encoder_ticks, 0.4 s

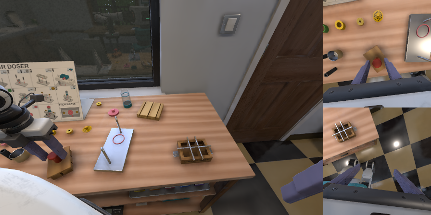R joints -17 135 40 130 -47 74 -123, 304 -215 232, 0 0 -100, 0 -100 0, 128. L joints 89 123 -93 133 88 -87 39, 195 481 71, 0 0 -100, 49 -87 0, 54. Torso joints 320. Base. Head 24 41. Camera 147 35 497, 69 31 -66, 41 -91 0
1855,3584,2507,3526,1514,2894,644,128,3061,3452,993,3557,3053,1057,2489,54,320,0,0,2048,2326,2514

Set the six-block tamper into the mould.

1855,3584,2507,3526,1514,2894,644,128,3061,3452,993,3557,3052,1057,2489,0,320,0,0,2048,2326,2514
